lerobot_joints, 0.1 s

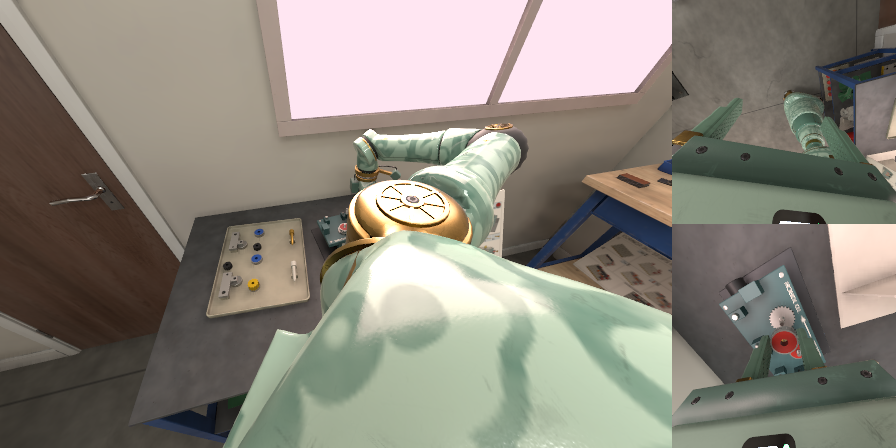R joints 95 123 -107 97 -118 88 -75, 136 -663 138, 1 0 -100, -40 92 0, 36. L joints 134 52 -111 88 158 -126 79, 466 334 425, 1 0 -100, 0 -100 0, 110. Torso joints 407. Base. Head -74 42. Camera 66 -80 600, 20 -71 -67, -96 -27 0
{"right_j1.pos": 95.0, "right_j2.pos": 123.4, "right_j3.pos": -106.9, "right_j4.pos": 97.5, "right_j5.pos": -118.2, "right_j6.pos": 87.8, "right_j7.pos": -74.6, "right_grip.pos": 33, "left_j1.pos": 133.6, "left_j2.pos": 51.7, "left_j3.pos": -111.4, "left_j4.pos": 88.2, "left_j5.pos": 157.6, "left_j6.pos": -126.1, "left_j7.pos": 78.8, "left_grip.pos": 100, "t1.pos": 407.0, "forward.pos": 0.0, "left.pos": 0.0, "turn_left.pos": 0.0, "pan.pos": -74.5, "tilt.pos": 42.4}

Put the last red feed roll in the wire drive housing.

{"right_j1.pos": 96.2, "right_j2.pos": 123.4, "right_j3.pos": -110.8, "right_j4.pos": 96.0, "right_j5.pos": -117.7, "right_j6.pos": 83.9, "right_j7.pos": -75.6, "right_grip.pos": 0, "left_j1.pos": 133.3, "left_j2.pos": 51.7, "left_j3.pos": -111.3, "left_j4.pos": 88.1, "left_j5.pos": 157.4, "left_j6.pos": -125.9, "left_j7.pos": 78.6, "left_grip.pos": 100, "t1.pos": 407.4, "forward.pos": 0.1, "left.pos": 0.0, "turn_left.pos": 0.0, "pan.pos": -74.5, "tilt.pos": 42.4}
